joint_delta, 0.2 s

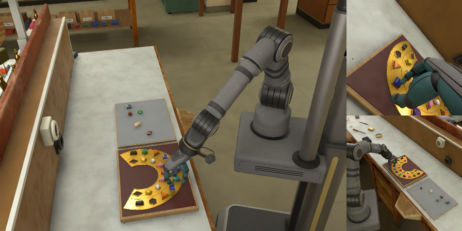R joints -78 21 -22 107 -21 29 53, 336 379 41, -9 -4 -100, 92 38 -10, 13, tips 12 21 104, 13 57 105, 5 37 62. Torso joints 532. Base. Camera 154 1106 808, 20 -79 -57, -97 -23 -3

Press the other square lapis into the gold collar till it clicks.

R502513501502502489503501t500500500i500501500m500500499 B500500500
